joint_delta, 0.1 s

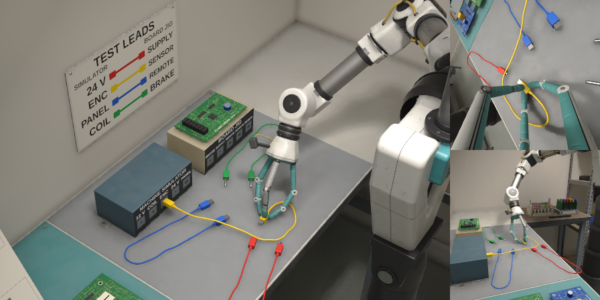R joints 74 56 -123 93 -53 35 -96, 402 -137 17, -11 57 -82, 15 -80 -58, 10, tips 0 -8 197, 13 6 199, -11 4 199. Torso joints 472. Base. Camera -284 1001 1407, 44 -61 -66, -81 -59 1

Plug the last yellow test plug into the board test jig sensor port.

R502501499502498501503490t500509498i481493493m519493493 B500500500
